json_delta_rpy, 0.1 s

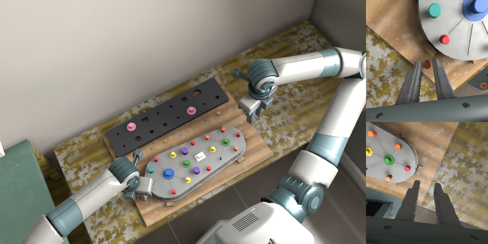R 351 -356 150, 0 0 -100, 0 -100 0, 28. L 452 100 42, 0 0 -100, -80 -61 0, 23. Base. Camera 37 157 1292, 37 -26 -89, -69 -72 -8

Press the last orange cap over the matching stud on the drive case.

{}
